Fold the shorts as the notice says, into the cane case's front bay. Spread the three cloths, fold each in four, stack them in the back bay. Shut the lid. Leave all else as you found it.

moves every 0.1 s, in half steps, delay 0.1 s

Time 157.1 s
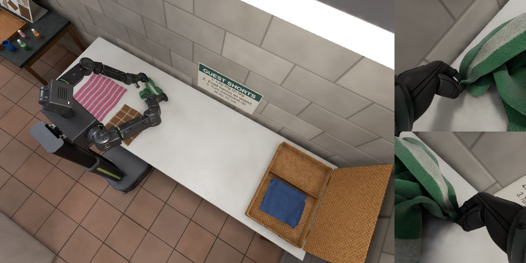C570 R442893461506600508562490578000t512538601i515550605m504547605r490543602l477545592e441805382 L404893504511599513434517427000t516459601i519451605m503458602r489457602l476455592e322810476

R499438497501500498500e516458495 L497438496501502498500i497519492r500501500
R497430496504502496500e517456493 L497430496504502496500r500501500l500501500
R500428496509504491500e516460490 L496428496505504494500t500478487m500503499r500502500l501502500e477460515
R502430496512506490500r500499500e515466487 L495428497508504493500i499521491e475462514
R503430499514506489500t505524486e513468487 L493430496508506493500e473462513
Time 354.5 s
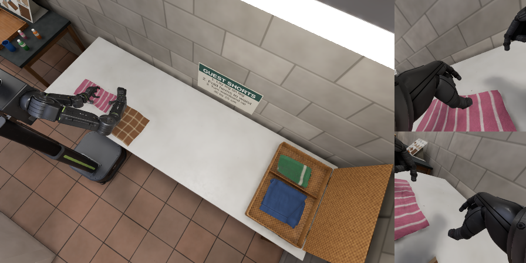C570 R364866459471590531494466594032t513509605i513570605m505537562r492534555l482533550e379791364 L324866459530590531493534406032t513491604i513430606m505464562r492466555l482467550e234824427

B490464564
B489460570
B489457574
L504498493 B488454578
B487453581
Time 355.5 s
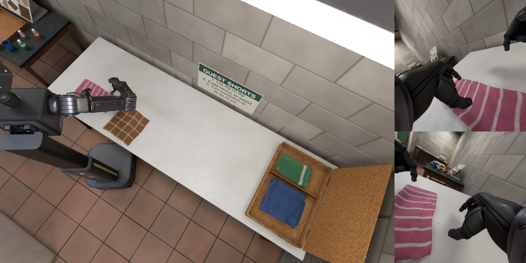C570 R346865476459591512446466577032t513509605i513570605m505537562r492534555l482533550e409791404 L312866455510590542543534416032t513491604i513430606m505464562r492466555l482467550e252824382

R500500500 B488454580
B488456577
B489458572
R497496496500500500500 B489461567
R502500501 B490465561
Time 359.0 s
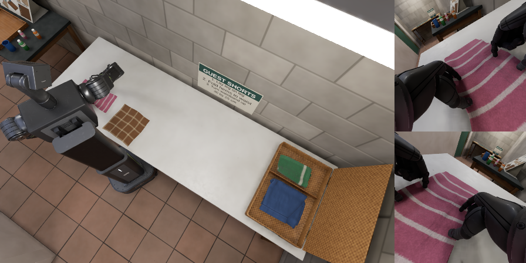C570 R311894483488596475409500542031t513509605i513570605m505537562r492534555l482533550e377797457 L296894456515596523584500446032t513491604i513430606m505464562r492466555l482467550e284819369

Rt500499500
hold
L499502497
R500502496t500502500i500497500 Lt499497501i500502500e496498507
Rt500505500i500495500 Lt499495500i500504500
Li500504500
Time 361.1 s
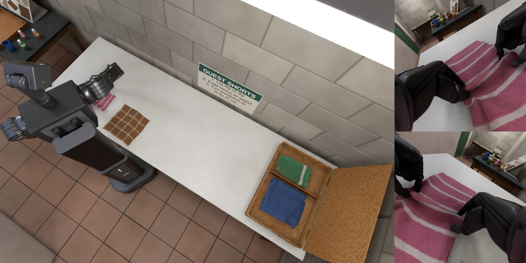C570 R310894483488596475409500542010t514521605i513550606m505537562r492534555l482533550e377797457 L296894456515596523584500446007t513478605i514453606m505464562r492466555l482467550e283819370

Rt498508499i501492498 Lt499490497i501509497
Rt498508499i501493498 Lt501478492i504520491m500500498r500500498l500500499
Rt498502499 Lt503468485i507529482m500500497l500500498
Lt503466483i507532479r500500497
Lm500500497l500500498
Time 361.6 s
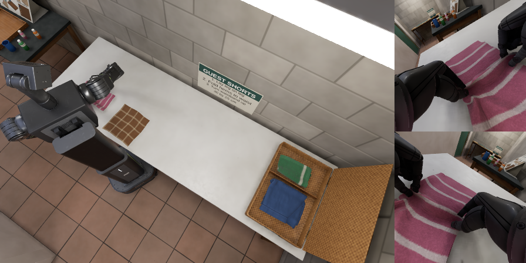C570 R311894483488596475409500542001t514526605i514543605m505537562r492534555l482533550e377797457 L296894456515596523584500446000t514472604i514459605m505464560r492466554l482467549e283819370

Lr500500498l500500498
Li507532478m500500497r500500498
Rt499508498i501495498 Lr500500498l501499498
Rt500521493i503483492m500500498r500500498l500500498 Lm500500497r500500498
Rt502531486i506473483m500500497 Lt503467483r500500498l500500498
Rt502532484i506471481r500500497l501500498 Lm500500498r500499498l500500498
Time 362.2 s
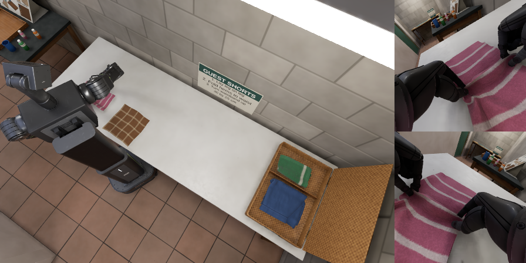C570 R310894483488596475409500542000t515527604i515540604m505537561r492534554l482533549e376797457 L296894456515596523584500446000t514471604i514459605m505463555r492466550l483466545e283819370

Rt502533484m500500497l501500498 Lm500499498
Rr500500498 Ll500499499
Rt503533483i507471480m500500497r500500498l500500498 Lr499499499
Rt503533483i507470480r500500498l500500498
Rm500500497r500500498
Rt503534483r500500498l500500498 Lr500499499
Rt503535482i507469478m500500498r500501498l500501498
Rm500501498
Rr500501499
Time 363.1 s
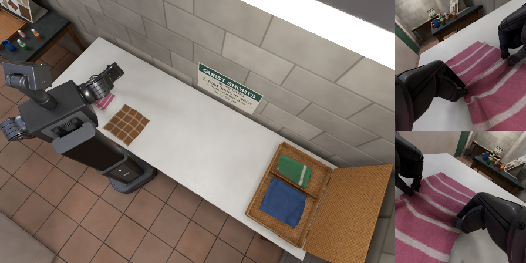C570 R311894483488596475409500542000t515528604i515540604m505537554r492534549l482533544e377797457 L296894456515596523584500446000t514471604i514459605m505462553r491464547l482465543e283819370

R499500497l500501499 L500502496
R501486498501500503500r499501499 L500488496501500503500
R501468498504500506500 L500470496504500506500
R501446498504500509500t503535482l500501500 L500446496506500510500
R502428496505500512500r500501499 L503430495508500511500
R504418497506500514500 L501420494507500513500e475502483
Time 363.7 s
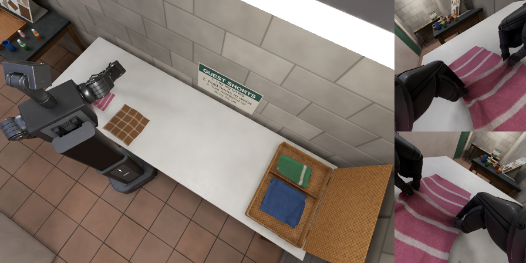C570 R310890483486596476409497542000t514528605i515540604m505538553r491535547l482535543e381794460 L296890456513596525584503446000t514471604i514459605m505462553r491464547l482465543e282820368

R504416497506502514500 L502418496509502513500
R502416501506504514500 L497416501509504513500
R498416504508506515500 L495416506511506514500
R497416505507506517500 L491416509511506514500
R498416508507506517500 L490416511513508515500e475492505
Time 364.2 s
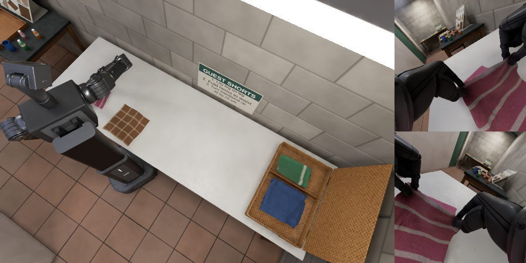C570 R311872484476595482411486543000t514528605i515540605m505538553r491536547l482535543e393784464 L295872456504595530582514445000t514471604i514459605m505462553r491464547l482465543e277820364

R497418510507506517500 L488418514511508514500
R496422513507506517500 L487422516511508514500e485494508
R495428515508506515500 L486428520509506513500e498500504
R495434515507508513500 L483434521509508513500e497498505
R493438519504510509500 L481438524507508508500
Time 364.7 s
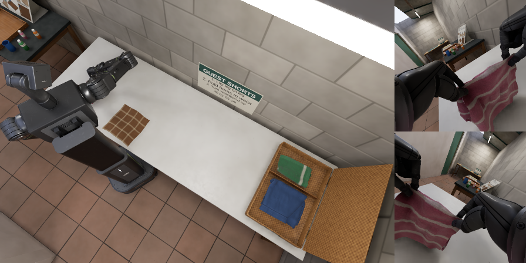C570 R310855487463592489416472546000t514528604i514540605m505538553r491536547l482535543e403778464 L293855460496592538577527442000t514471604i514459605m505462553r491464547l482465543e273819365

R491440522502510505500 L479440528506510505500
R488442528503510504500 L479444534503510504500
R486444533503510504500 L478444540503512504500
R483446538503512504500 L475446546503512504500
R485448544501512503500 L473446549504512502500
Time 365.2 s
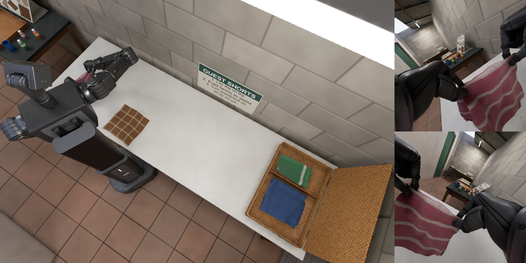C570 R308842493459591494421467552000t514529604i514540605m505538553r491536547l482535543e405770467 L289842468495591541571533437000t514471604i514459605m505462553r491464547l482465543e270817369

R483448547501512503500 L472450555504510502500e478470545
R480450553503510504500 L471452559504510502500e470460552
R477454555503510504500 L468454564504510502500e471456555
R477458560504510502500 L466456568504512502500
R475460564504512502500 L464458572504512502500
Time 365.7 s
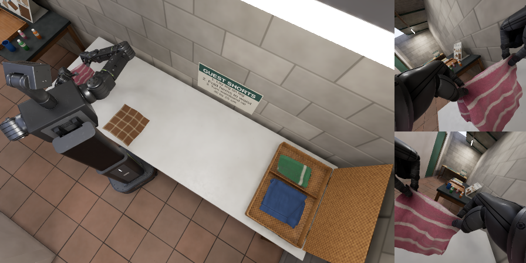C570 R304832504456590499426465558000t514529604i514540605m505538553r491536547l482535543e401763470 L283832481496590543565535433000t514471604i514459605m505462553r491464547l482465543e264810378

R477462564504512502500 L464464572504512502500
R479470555503510504500 L470472561
R484478541 L477480547502506501500
R491486522502504501500 L487488527
R496492507
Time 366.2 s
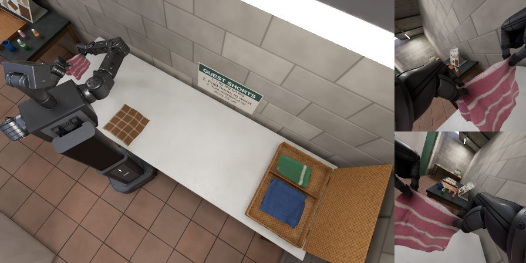C570 R299825518455589503431463562000t514529604i514540605m505538553r491536547l482535543e394759472 L276825496499589545560537429000t514471604i514459605m505462553r491464547l482465543e263802388

hold
hold
hold
hold
R499498497 L498498495
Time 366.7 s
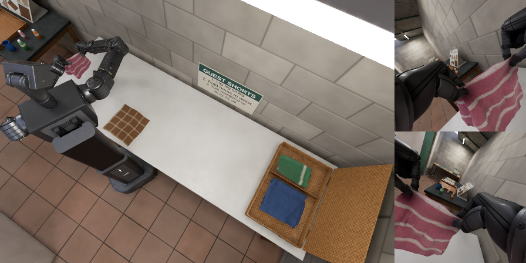C570 R299824519455589504432462563000t514529604i514540605m505538553r491536547l482535543e393759472 L276824498499589545559537428000t514471604i514459605m505462553r491464547l482465543e263801389

hold
hold
hold
hold
L497498496
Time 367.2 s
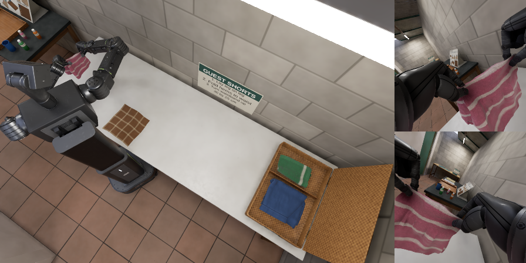C570 R298824519455589504432462563000t514529604i514540605m505538553r491536547l482535543e393759472 L276824497499589545559537428000t514471604i514459605m505462553r491464547l482465543e263801389

hold
hold
hold
hold
hold
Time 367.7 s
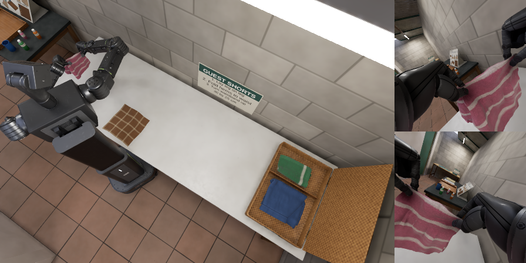C570 R298824519455589504432462563000t514529604i514540605m505538553r491536547l482535543e393759472 L275824497499589545559537428000t514471604i514459605m505462553r491464547l482465543e263801389

hold
hold
hold
hold
hold
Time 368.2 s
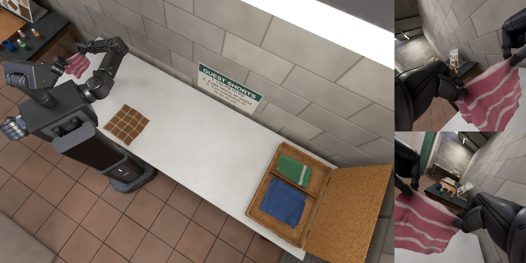C570 R298824519455589504432462563000t514529604i514540605m505538553r491536547l482535543e393759472 L275824497499589545559537428000t514471604i514459605m505462553r491464547l482465543e263801389

hold
B499499496
B497496489
B495493479
Li507532478 B492490470
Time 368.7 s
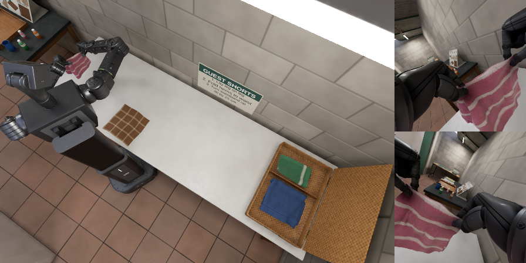C570 R301824519455589505433463564000t514529604i514540605m505538553r491536547l482535543e395759472 L277824498500589545558537428000t514471604i514459605m505462553r491464547l482465543e264801390

B490488462
B488486454
B486483446
B483481439
B482479433
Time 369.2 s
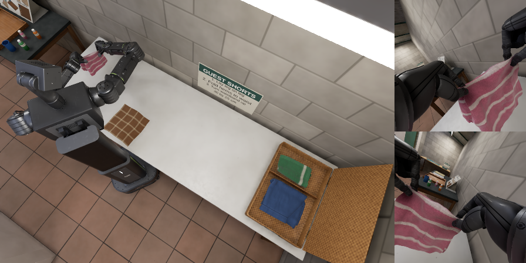C570 R335824523456589512443462573000t514529604i514541605m505538553r491536547l482535543e421759462 L308824505506589545547537420000t514471604i514459605m505462553r491464547l482465543e279801400

B481478428
B479476423
B477475420
B477475418
B477475416
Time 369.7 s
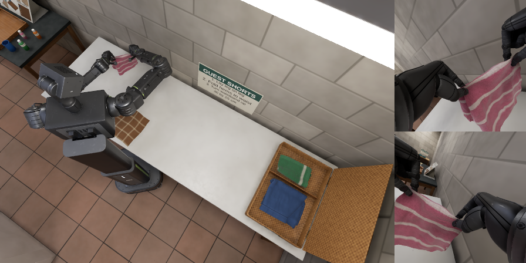C570 R396824516461589523464462585000t514529604i514541605m505538553r491536547l482535543e462759435 L366825506518589541524537410000t514471604i514459605m505462553r491464547l482465543e309801413

B477474415
B477474415
B477475417
B478476420
R492496498500500500500 B479477423
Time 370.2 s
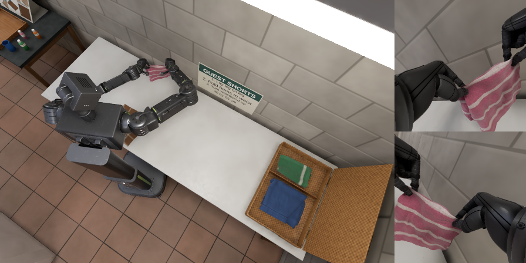C570 R461824488469589534492462592000t513529604i514540605m505538553r491536547l482535543e499759390 L429824488529589534495537407000t514471604i514459605m505462553r491464547l482465543e346801417

B481478427
B482479433
B484481439
B485483446
B487485453
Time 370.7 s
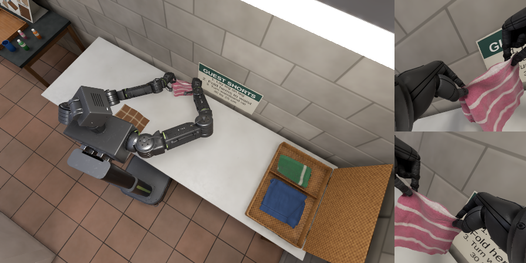C570 R506824451479589540516462591000t513529604i515540605m505538553r491536547l482535543e518759347 L475824459537589525472537412000t514471604i514459605m505462553r491464547l482465543e377801411

B490487461
B493490469
B495493478
B497496488
hold
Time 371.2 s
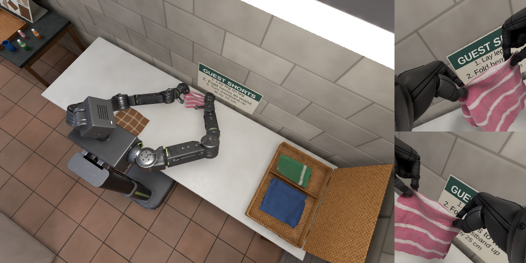C570 R525824428485589543528462588000t513529604i515540605m505538553r491536547l482535543e523759323 L496824440540589520460537416000t514471604i514459605m505462553r491464547l482465543e392801405

B500497499
B501492499
B503486498
B504481498
B505476497
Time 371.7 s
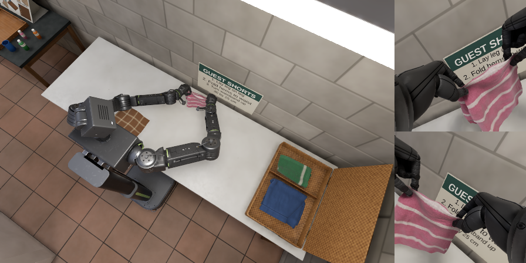C570 R528824425485589543529462588000t513529604i515540605m505538553r491536547l482535543e526759320 L499824438541589520459537417000t514471604i514459605m505462553r491464547l482465543e397801403

B506471496
B507467495
B508463495
B509459494
B509455494
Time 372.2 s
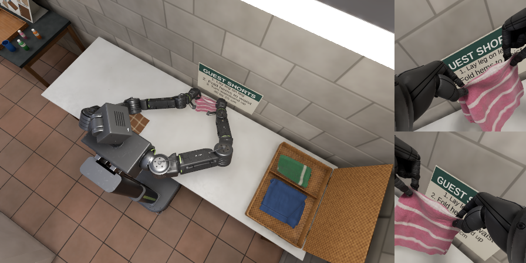C570 R546824417486589543530462588000t513529604i515540605m505538553r491536547l482535543e541759312 L517824430541589519458537417000t514471604i514459605m505462553r491464547l482465543e413801398

B510451493
B511447493
B512445492
B512442492
B512440492
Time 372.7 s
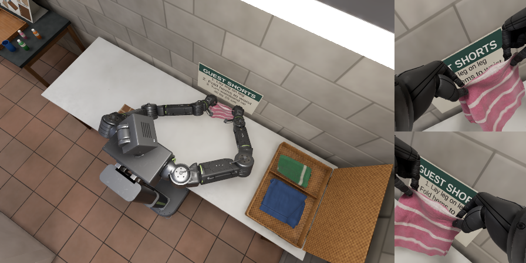C570 R573824404487589544533462587000t513529604i515540605m505538553r491536547l482535543e566759299 L545824417542589518456537418000t514471604i514459605m505462553r491464547l482465543e440801388

B512438492
B513437491
B513435490
B513434491
B513434491
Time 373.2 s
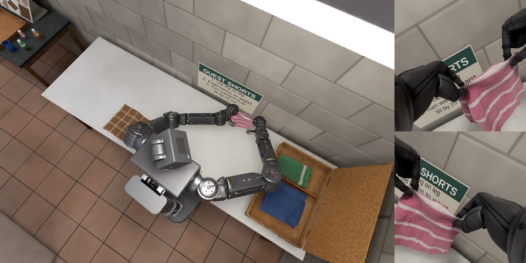C570 R607824386488589544535462586000t513529604i515540605m505538553r491536547l482535543e597759281 L579824400542589517453537420000t514471604i514459605m505462553r491464547l482465543e473801374

B514435491
B514435491
B513436491
B512437491
B512439491
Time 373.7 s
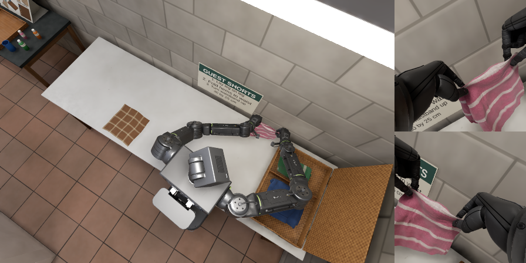C570 R643824366490589544538462584000t513529604i515540605m505538553r491536547l482535543e628759262 L615824382543589515451537421000t514471604i514459605m505462553r491464547l482465543e508801359

B512441492
B512444492
B511446493
B511449493
B510453494
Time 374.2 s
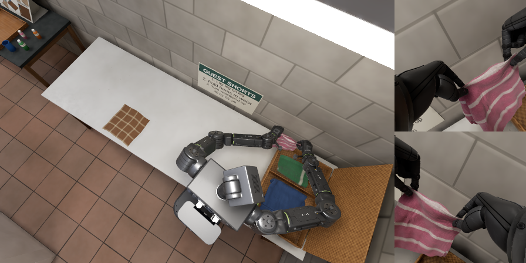C570 R673824348491589545541462583000t513529604i515540605m505538553r491536547l482535543e656759244 L646824364543589514448537423000t514471604i514459605m505462553r491464547l482465543e538801344

B509457494
B508461494
B507465495
B506470496
B506474497
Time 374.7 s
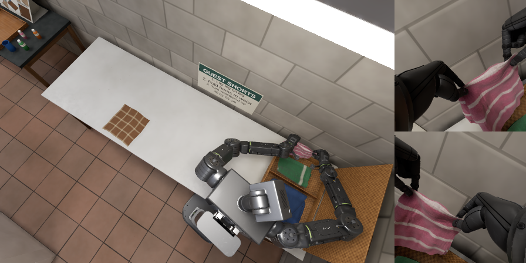C570 R695824333492589545542462582000t513529604i515540605m505538553r491536547l482535543e675759230 L668824350543589513447537424000t514471604i514459605m505462553r491464547l482465543e560801333

B505479497
B503484498
B502489498
B501494499
Li507532478
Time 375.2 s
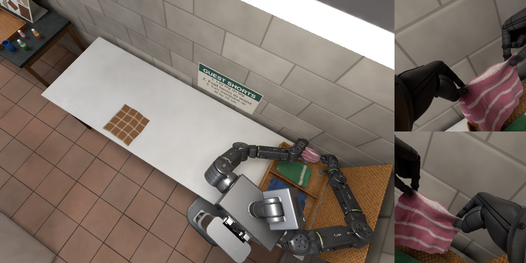C570 R705824327492589545543462582000t513529604i515540605m505538553r491536547l482535543e684759224 L679824344543589513446537425000t514471604i514459605m505462553r491464547l482465543e570801328

hold
hold
hold
hold
hold
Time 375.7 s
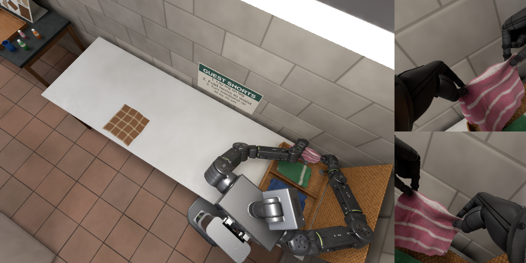C570 R705824327492589545543462582000t513529604i515540605m505538553r491536547l482535543e685759223 L678824344544589513446537424000t514471604i514459605m505462553r491464547l482465543e571801328

hold
hold
hold
L496498500
Ri507468478
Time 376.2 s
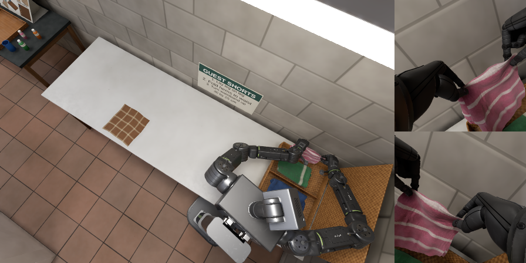C570 R705824327492589545543462582000t513529604i515540605m505538553r491536547l482535543e685759223 L679824344543589513446537425000t514471604i514459605m505462553r491464547l482465543e571801328

hold
hold
hold
hold
hold
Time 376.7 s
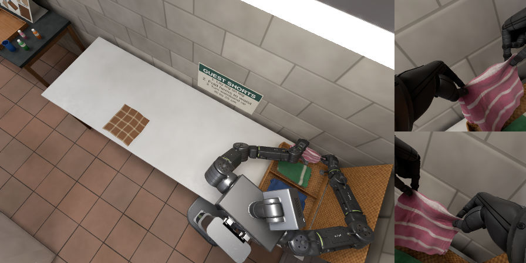C570 R705824327492589545543462582000t513529604i515540605m505538553r491536547l482535543e685759223 L679824343543589513446537425000t514471604i514459605m505462553r491464547l482465543e571801328

hold
hold
hold
hold
R510500507 L509500509
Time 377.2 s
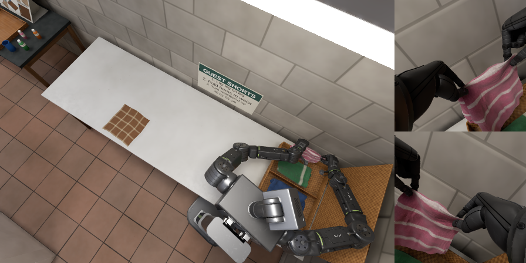C570 R705824327492589545543462582000t513529604i515540605m505538553r491536547l482535543e685759223 L679824344543589513446537425000t514471604i514459605m505462553r491464547l482465543e571801328

R524500519 L524500519
R541504529 L541502529e545464495
R553504537 L551506537e555446501
R559506543 L558506540e566430502
R559506543 L557504542e571422493
